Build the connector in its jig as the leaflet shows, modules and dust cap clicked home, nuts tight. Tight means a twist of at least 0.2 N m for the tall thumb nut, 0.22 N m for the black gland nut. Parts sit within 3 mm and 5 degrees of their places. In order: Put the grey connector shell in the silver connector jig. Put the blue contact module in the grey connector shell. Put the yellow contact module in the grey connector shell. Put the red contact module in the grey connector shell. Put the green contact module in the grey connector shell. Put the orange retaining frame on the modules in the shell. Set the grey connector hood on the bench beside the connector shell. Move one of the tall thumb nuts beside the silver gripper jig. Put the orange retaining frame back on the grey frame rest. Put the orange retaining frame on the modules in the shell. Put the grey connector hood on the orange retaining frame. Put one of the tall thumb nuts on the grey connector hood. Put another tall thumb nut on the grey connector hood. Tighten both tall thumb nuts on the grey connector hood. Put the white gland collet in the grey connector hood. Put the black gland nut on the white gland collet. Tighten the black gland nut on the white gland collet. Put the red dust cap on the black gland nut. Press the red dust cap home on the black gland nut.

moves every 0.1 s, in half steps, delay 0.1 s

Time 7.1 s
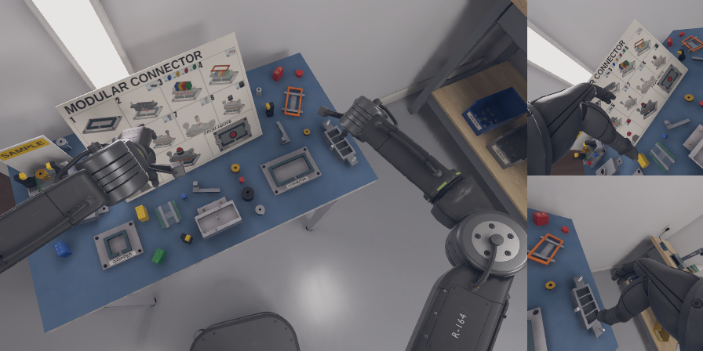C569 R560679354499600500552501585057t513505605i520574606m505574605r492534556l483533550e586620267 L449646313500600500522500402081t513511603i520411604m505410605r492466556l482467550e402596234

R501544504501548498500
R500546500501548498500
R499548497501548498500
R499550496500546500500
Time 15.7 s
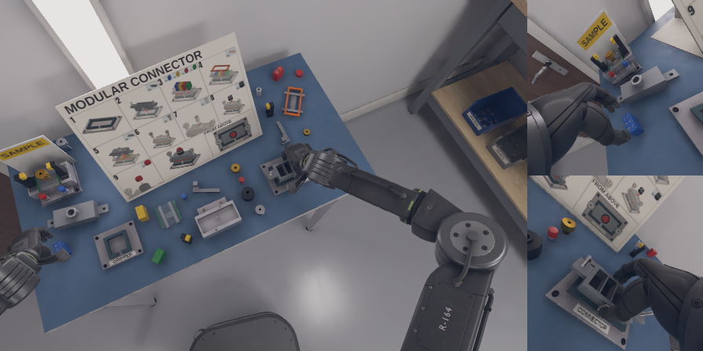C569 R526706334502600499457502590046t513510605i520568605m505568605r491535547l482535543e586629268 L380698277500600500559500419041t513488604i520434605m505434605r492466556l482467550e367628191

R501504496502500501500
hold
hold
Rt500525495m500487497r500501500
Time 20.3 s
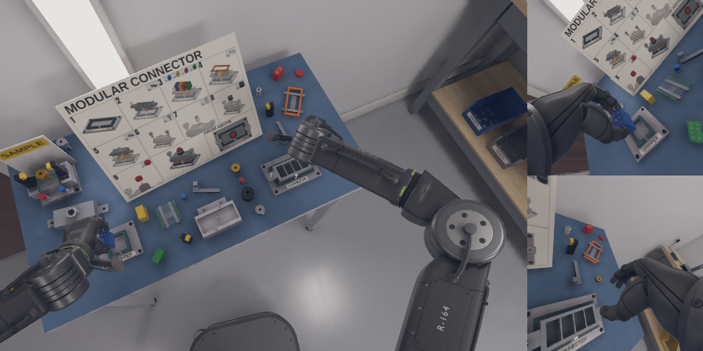C569 R531683343500600500539500592041t513512604i520566605m505566605r492534556l482533551e578620271 L420681280500600500529500404029t513482604i519440605m505440605r491464547l482465543e372620206

L569504501
L552510500501506498500
L534510500
hold
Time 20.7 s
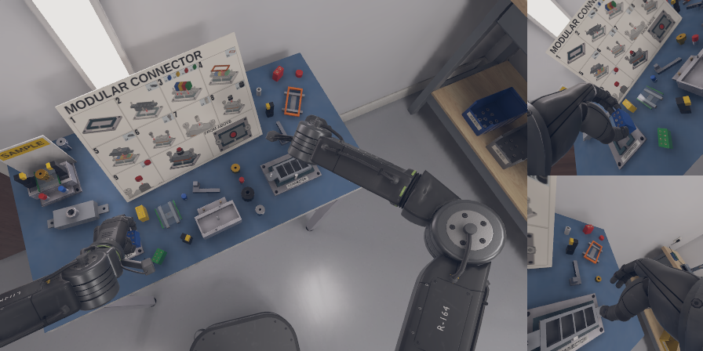C569 R531683343500600500539500592041t513512604i520566605m505566605r492534556l482533551e578620271 L433682280500600500523500403029t513482604i519440605m505440605r491464547l482465543e377618216

L505502497
hold
hold
hold
B500498501
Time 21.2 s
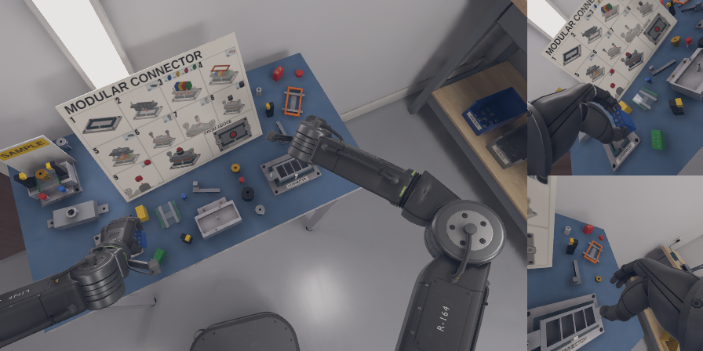C569 R531683343500600500539500592041t513512604i520566605m505566605r492534556l482533551e578620271 L435683280501600500522500403029t513482604i519440605m505440605r491464547l482465543e377619217

B501492506
L503498499 B503484512
Lt500482496 B504476519
L508498501499500502500 B505467525
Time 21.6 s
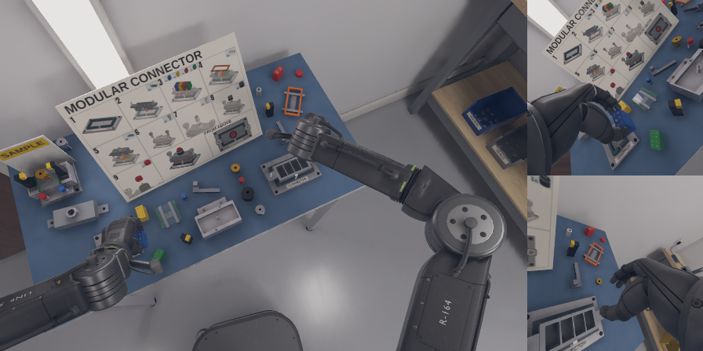C569 R531682345500600501536499593041t513512604i520566605m505566605r492534556l482533551e579620274 L436683280501600500525500403029t513482604i519440605m505440605r491464547l482465543e380619216

B507459530
B509453535
B510448540
B510443544
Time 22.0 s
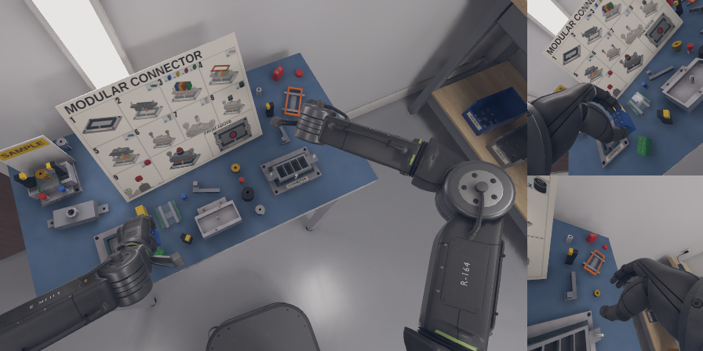C569 R532683356500600501527500596041t513512604i520566605m505566605r492534556l482533551e586620287 L444682282500600500534500406029t512482605i519441605m505440605r491464547l482465543e392619213

B511439546
L503498499 B512435548
B513433550
B513432551
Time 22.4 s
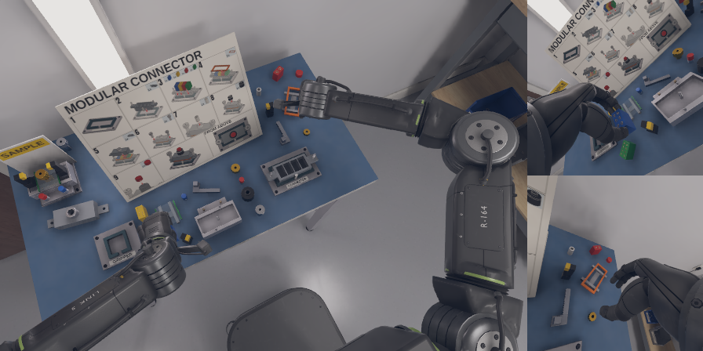C569 R530682370500600501513500599041t513512604i520566605m505566605r492534556l482533551e593620310 L454682284500600500547500412029t512482605i519441605m505440605r491464547l482465543e412619209

B513433551
B513435550
B512437548
B511440545
